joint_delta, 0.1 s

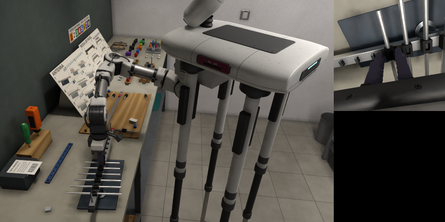R joints -29 103 -95 109 101 -80 95, 292 471 113, -1 0 -100, -67 74 1, 22. Torso joints 679. Base. Camera -475 970 917, 55 -64 -53, -74 -67 4

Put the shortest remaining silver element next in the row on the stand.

R551525525540526494495500 B500500500
